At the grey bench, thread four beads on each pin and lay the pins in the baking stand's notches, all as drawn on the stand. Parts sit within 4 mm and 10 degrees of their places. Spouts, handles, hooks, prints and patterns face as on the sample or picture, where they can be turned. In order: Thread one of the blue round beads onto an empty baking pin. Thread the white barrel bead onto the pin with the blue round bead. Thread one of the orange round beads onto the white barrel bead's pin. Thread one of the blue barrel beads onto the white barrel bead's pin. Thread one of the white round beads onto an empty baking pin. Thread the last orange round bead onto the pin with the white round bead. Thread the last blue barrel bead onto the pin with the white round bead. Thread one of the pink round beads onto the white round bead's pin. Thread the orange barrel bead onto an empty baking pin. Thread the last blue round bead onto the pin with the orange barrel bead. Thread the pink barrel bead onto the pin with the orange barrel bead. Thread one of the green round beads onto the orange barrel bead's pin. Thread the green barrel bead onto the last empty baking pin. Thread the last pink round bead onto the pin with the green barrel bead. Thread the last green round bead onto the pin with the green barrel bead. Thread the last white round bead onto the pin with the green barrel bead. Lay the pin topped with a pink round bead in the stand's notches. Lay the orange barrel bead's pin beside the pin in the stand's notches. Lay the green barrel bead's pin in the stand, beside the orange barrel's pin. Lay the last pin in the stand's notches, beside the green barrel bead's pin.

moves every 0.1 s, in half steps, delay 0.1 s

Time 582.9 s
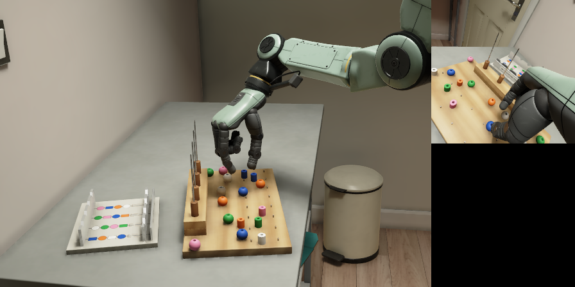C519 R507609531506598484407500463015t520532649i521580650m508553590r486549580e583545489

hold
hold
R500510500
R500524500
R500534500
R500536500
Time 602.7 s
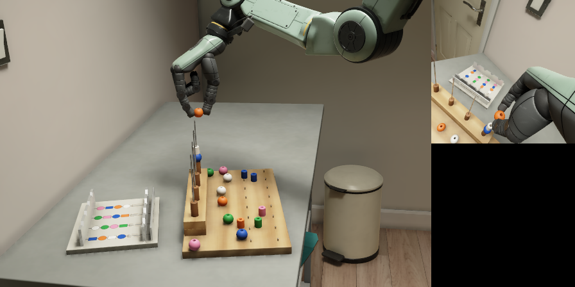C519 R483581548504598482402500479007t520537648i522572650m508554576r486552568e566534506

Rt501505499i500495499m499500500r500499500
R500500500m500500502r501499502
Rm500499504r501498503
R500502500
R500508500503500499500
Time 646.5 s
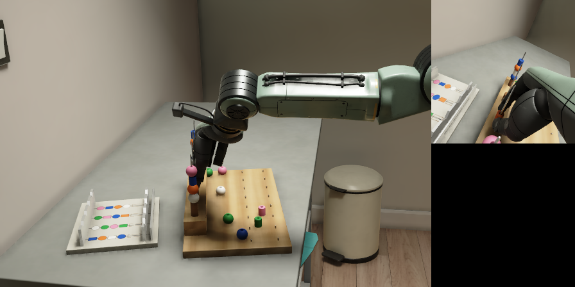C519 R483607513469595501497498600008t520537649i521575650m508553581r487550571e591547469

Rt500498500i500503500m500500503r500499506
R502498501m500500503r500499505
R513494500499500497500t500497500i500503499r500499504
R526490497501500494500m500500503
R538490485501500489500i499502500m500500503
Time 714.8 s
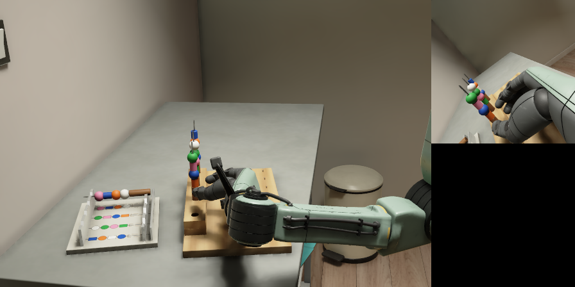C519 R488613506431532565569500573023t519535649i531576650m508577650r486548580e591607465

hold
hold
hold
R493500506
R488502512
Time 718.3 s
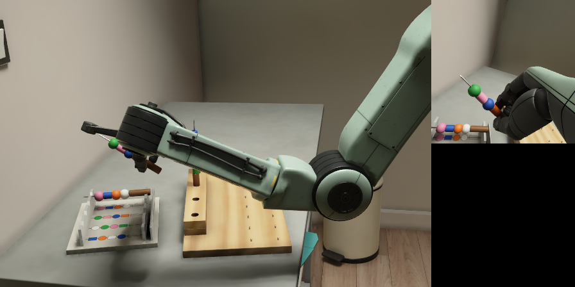C519 R456598515481587546528460587009t519541648i531568650m508570649r486552568e543590464

R470530503495490464500
R474538503495490464500
R477544502494492466500
R477548502494492466500
R478546500496490467500
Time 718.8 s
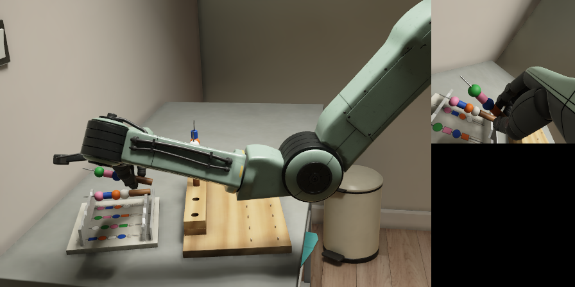C519 R450609516509591541507458591009t519541648i531568650m508570649r486552568e532581466

R484534501497492474500
R489522499497496483500
R496510500497498492500
hold
R500500500
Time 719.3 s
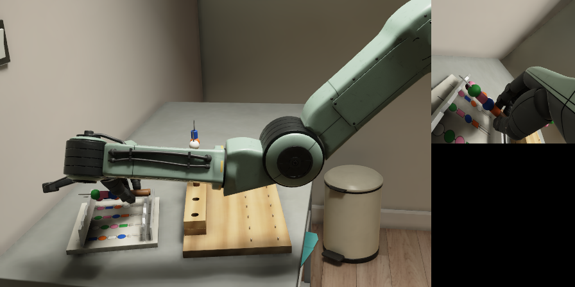C519 R448615516521589540497460591009t519541648i531568650m508570649r486552568e527576466

hold
hold
R500504500501500498500
R498510499501500494500t501513496m500495498
R496514500500502491500
R496516500501502489500
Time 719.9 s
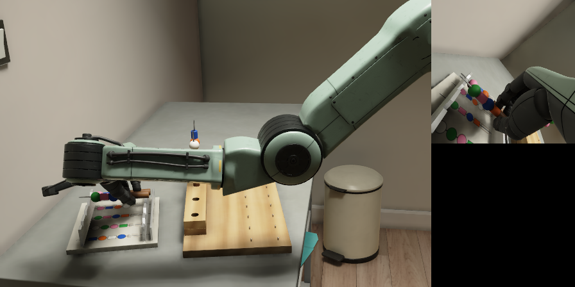C519 R447617516526588540496460591009t519541648i531568650m508570649r486552568e524574466

R498512499501500489500
R500508500501500494500
R500506500500500500500
R502508501498500504500
R502506501499500506500
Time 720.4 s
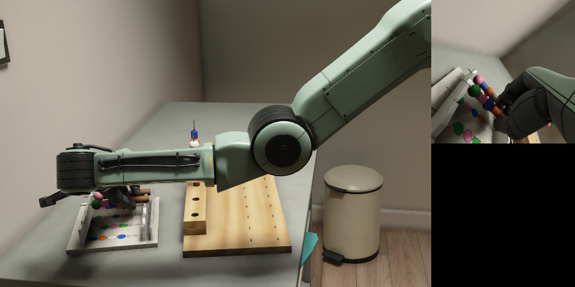C519 R447620516528587540495460591009t519541648i531568650m508570649r486552568e522571466

R500504500499500506500t501510497i498494498m500496499
Rt500503499i499498499m500499499
Rt500499500i500501500m500501500
hold
Rt500499500i500501500m500501500
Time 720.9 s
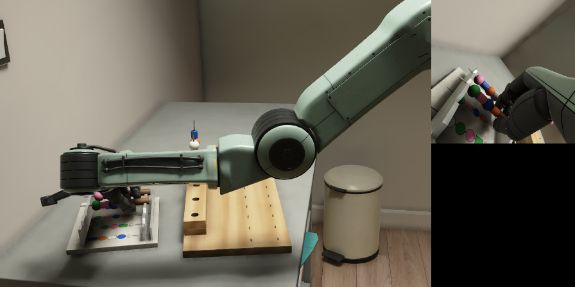C519 R447620516526588540496460591012t519540649i531570651m508572650r486552568e523573466

Rm500501500
Rt500497500i500503500m500503500
Rt500495500i500506500m500505500r500498503
Rt501496500m500504500r500497507
Rt501499500m500501500r500497508
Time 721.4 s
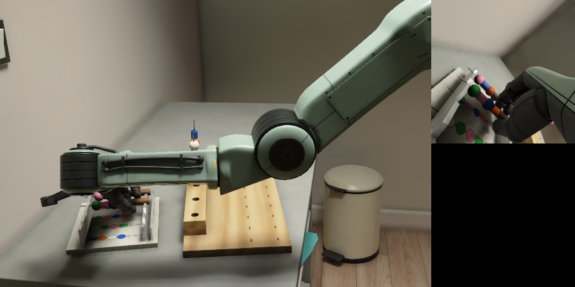C519 R447620516526588540496460591021t519535649i531575650m508576650r486550570e523573466

Rr500498508
hold
Rr500500503
Rr500500502
hold
hold
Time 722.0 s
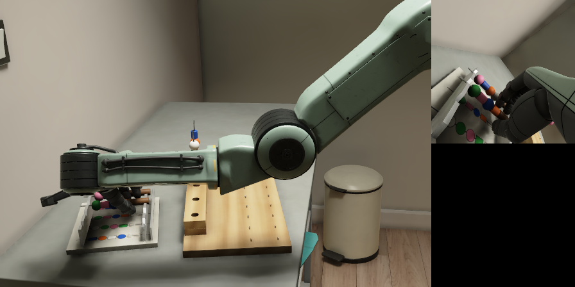C519 R447620516526588540496460591021t519536649i531576651m508576650r486548580e523573466

R503484495t500499500m500501500
R503468488501500503500
R502458487502502510500
R504450491503502517500m500501500
R511444496503502526500
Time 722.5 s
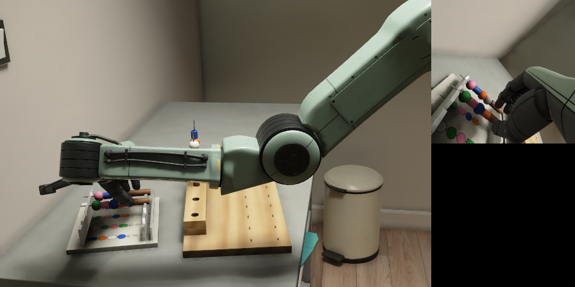C519 R448610513518590541501458591022t519535649i531576651m508577650r486548580e526576465

R519442502503504530500
R531442506504506533500
R541446506504506533500
R548450505504504533500
R552450507506504534500
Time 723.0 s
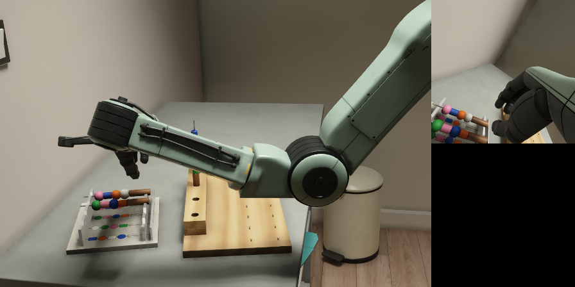C519 R455596514493590543516459590023t519535649i531576651m508577650r486548580e539587465

R554452508505506536500
R554456508503506535500
R556466509504506533500
R556476509506506534500
R557488507505506536500
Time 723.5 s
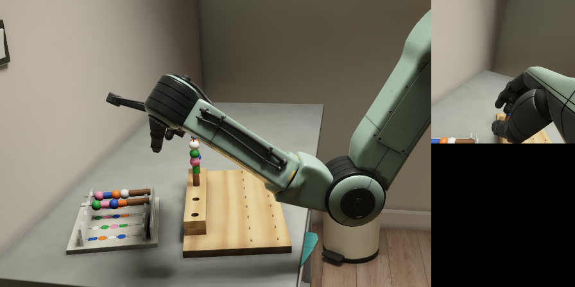C519 R469584517465581547533464587023t519535649i531576651m508577650r486548580e555597465

R558498508505506536500
R560510509506506534500
R563522508504506533500
R558532508503504535500
R553540510505504536500
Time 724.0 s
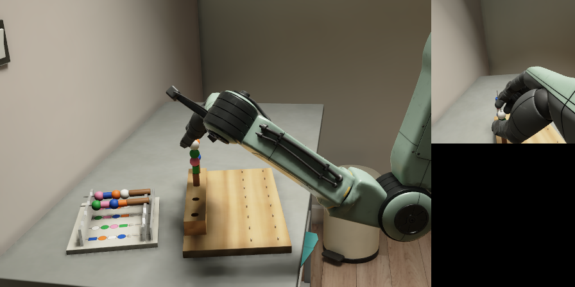C519 R486588519441561552549476584023t519535649i531576651m508577650r486548580e580606466

R543550512505506536500
R530554512503506535500
R517558510503504535500
R506562512503504535500
R496566514503506535500
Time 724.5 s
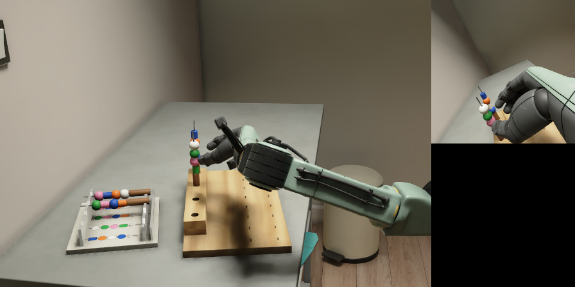C519 R491601522427539557558489581023t519535649i531576651m508577650r486548580e600608467

R490566513504506533500
R489554510503504526500
R490538506500502518500
R495518502499500511500
hold
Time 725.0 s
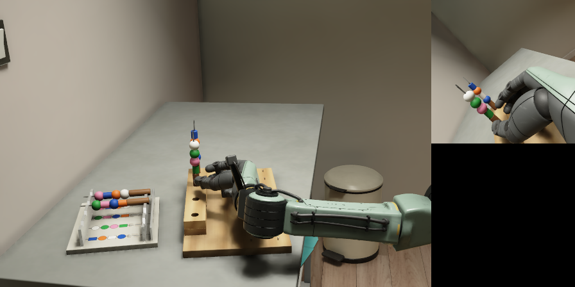C519 R489613525423520560561500579023t519535649i531576651m508577650r486548580e601608467

R500500500
hold
hold
R496500505
R490502511
R484504515
